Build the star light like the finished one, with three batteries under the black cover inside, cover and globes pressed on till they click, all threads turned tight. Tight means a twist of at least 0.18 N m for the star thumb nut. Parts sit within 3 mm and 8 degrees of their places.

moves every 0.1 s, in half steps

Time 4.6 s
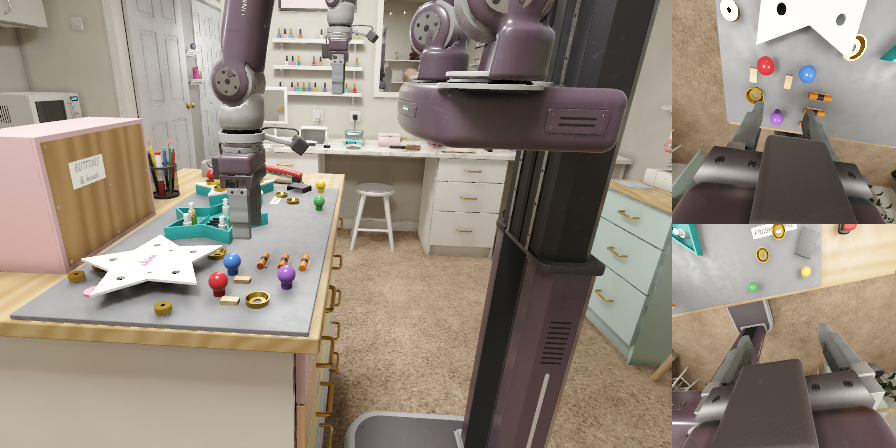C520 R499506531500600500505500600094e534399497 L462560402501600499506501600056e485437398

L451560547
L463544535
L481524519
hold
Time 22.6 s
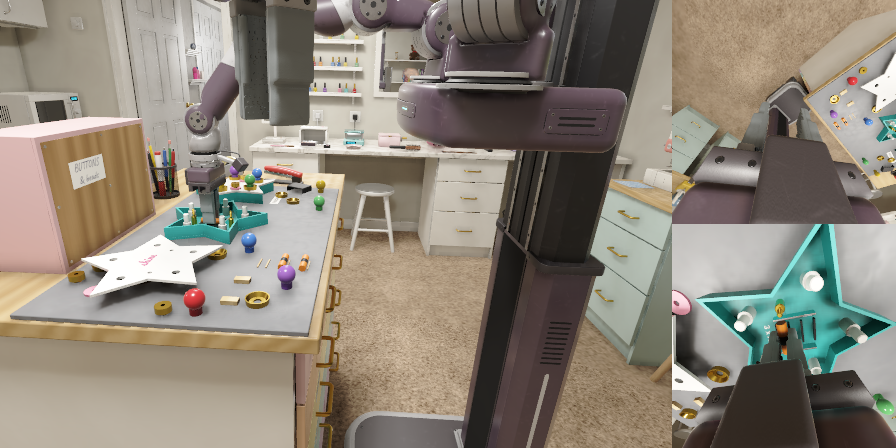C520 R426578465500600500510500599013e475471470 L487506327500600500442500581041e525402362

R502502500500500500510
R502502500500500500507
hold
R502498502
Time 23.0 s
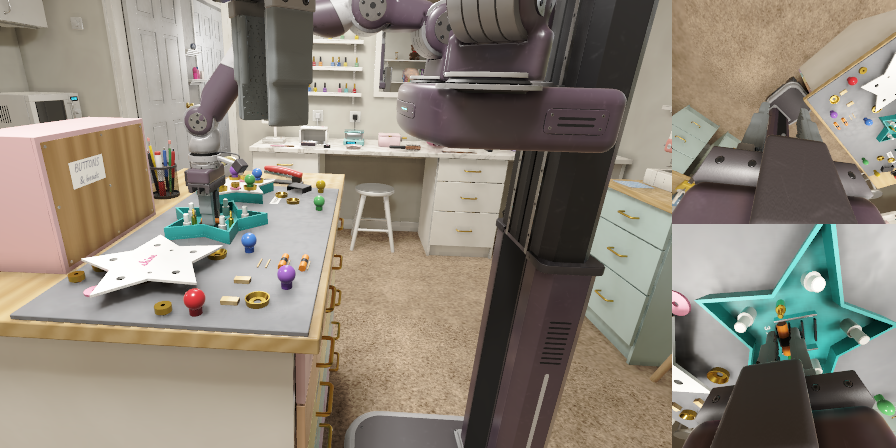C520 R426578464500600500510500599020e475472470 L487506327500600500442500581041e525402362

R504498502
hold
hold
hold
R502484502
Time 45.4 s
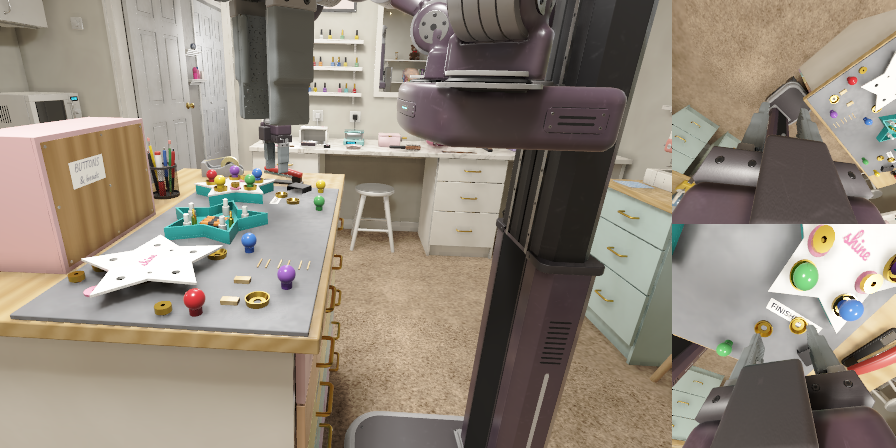C520 R455560528500600500437500578062e490445511 L487506327500600500442500581041e525403362

R549532596500464500509
R547538596502466500500
R545536592502466500505
R541532577502470500500
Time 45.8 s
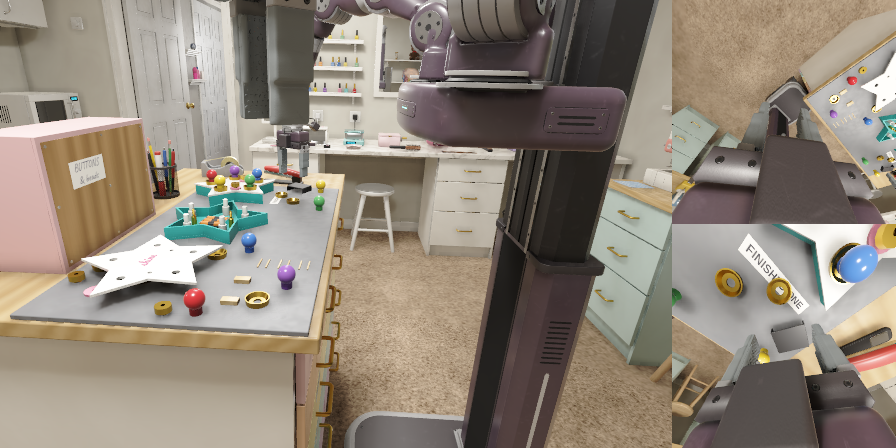C520 R465568548500600499419500559076e496453525 L487506327500600500442500581041e525403362

R532522558502478500500
R518512533502488500500
hold
R502498500
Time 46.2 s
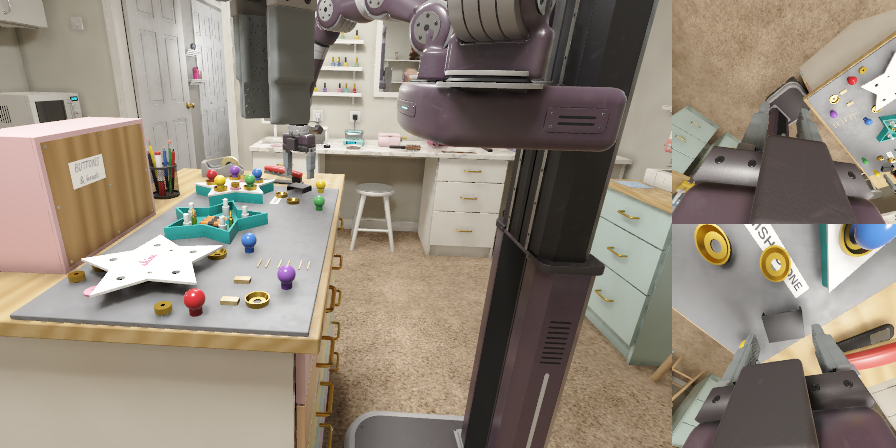C520 R469571557500600499414500551076e499457530 L487506327500600500442500581041e525403362

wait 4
R502498498
hold
hold
hold
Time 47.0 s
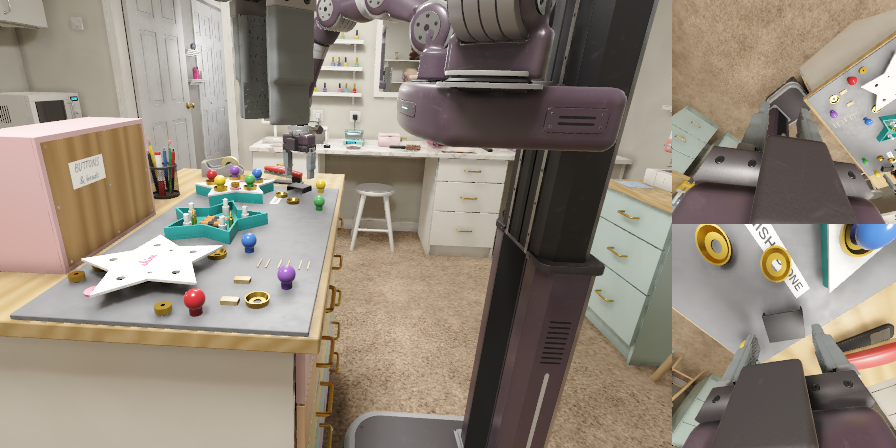C520 R469571556500600500414500551076e499456530 L487506327500600500442500581041e525403362

R498516494500500500495
R497536492500500500494
R497542492
R498536494
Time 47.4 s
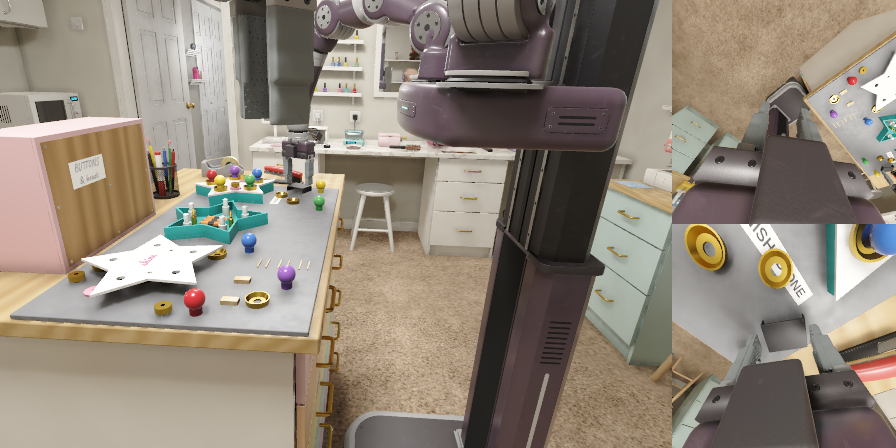C520 R469576555500600499414500551070e497462530 L487506327500600500442500581041e525403362

R500524496
R502510500
hold
hold
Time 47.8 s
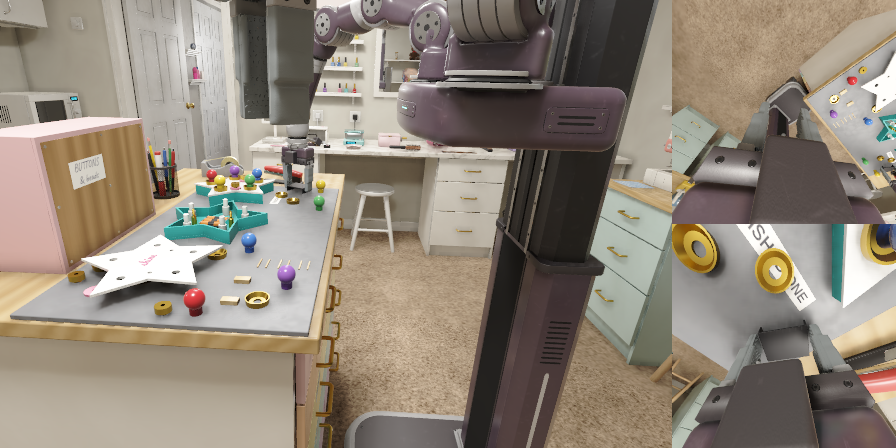C520 R468581555500600500414500551070e497465530 L487506327500600500442500581041e525403362

R502498498500500500479
hold
hold
hold
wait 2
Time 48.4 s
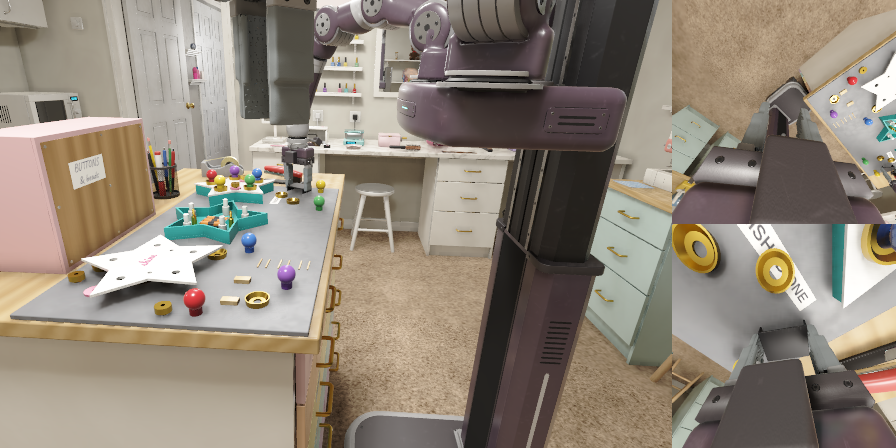C520 R468581555500600500414500551062e497465530 L487506327500600500442500581041e525403362

R495474490502504500500
R488450475502510500500
R476438450500520500500
R467442427498530500500
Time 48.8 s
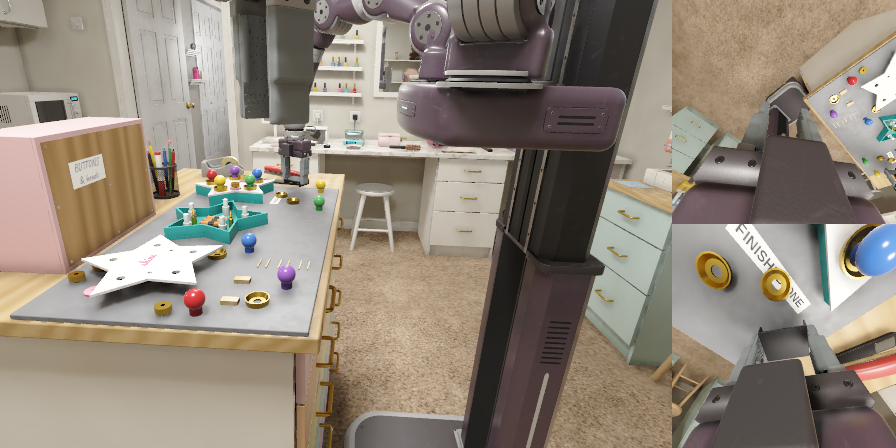C520 R465573550500600501418499557062e495457526 L487506327500600499442500581041e525403362

R462444417498534500500
R458444415498534500500
R458446415498534500500
R458452413500536500500
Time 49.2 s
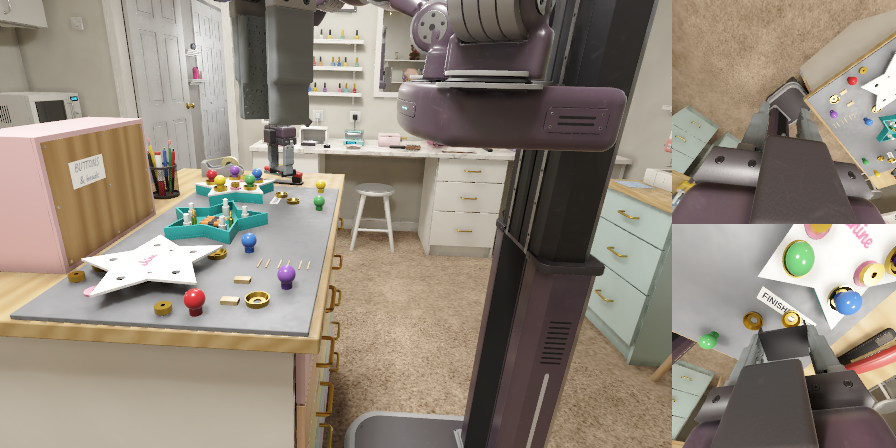C520 R457561532500600500435499576062e491446513 L487506327500600499442500581041e525403362

R457468409500536500500
R455486404498536500500
R453500402498536500500
R451510404498534500500
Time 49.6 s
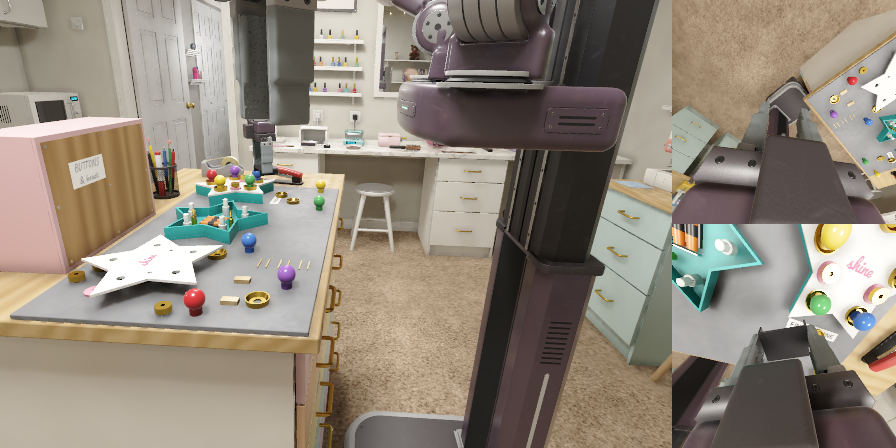C520 R447557512500600501457500590062e485444500 L487506327500600500442500581041e525403362

R451514404498534502500
R453518404500536502500
R455520404500536502500
R453520404500534502500
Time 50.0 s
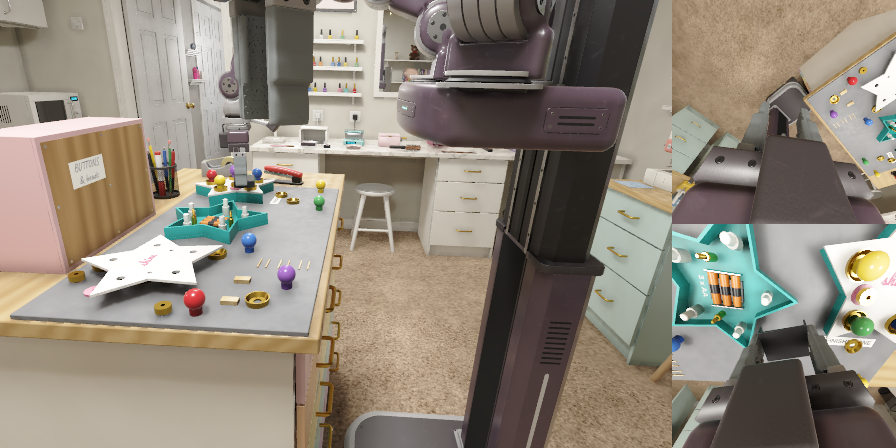C520 R437561492500600501481499598062e480450487 L487506327500600500442500581041e525403362

R453520406498534502500
R455520408498534502500
R461520423498530502500
R472516444500522502500
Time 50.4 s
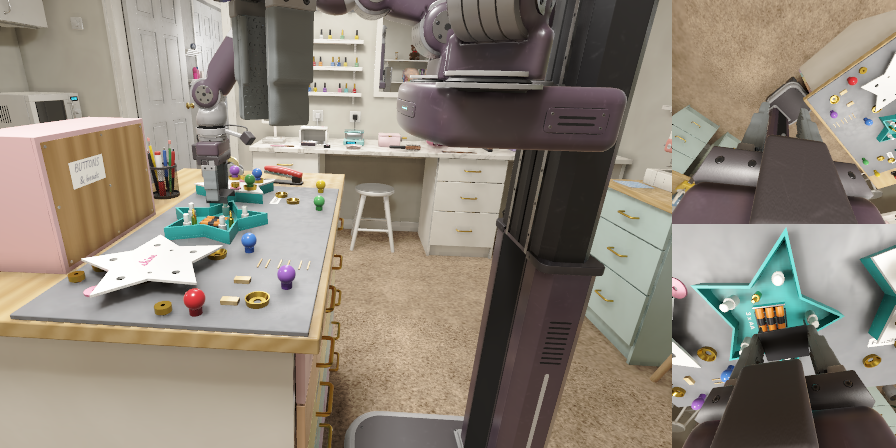C520 R427565473500600500505500600062e476459475 L487506327500600500442500581041e525403362

R486510471
hold
R500498500
hold
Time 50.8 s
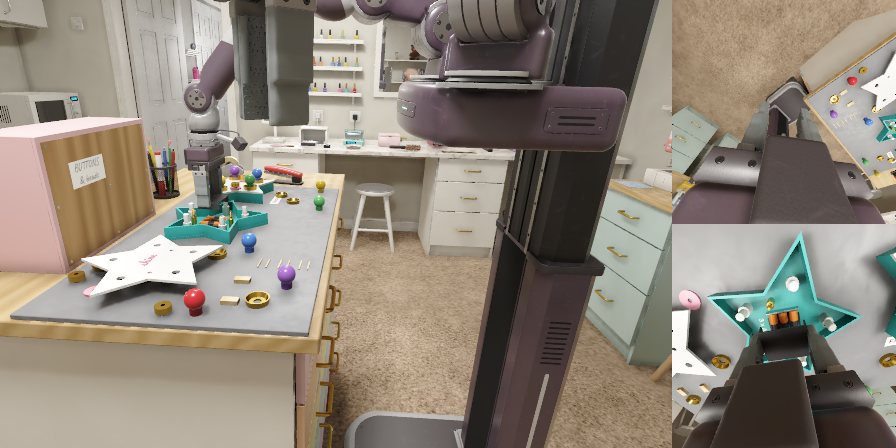C520 R425567469500600500510500600062e476462473 L487506327500600500442500581041e525403362

R502502500
R502518502
R502532502
R504534502
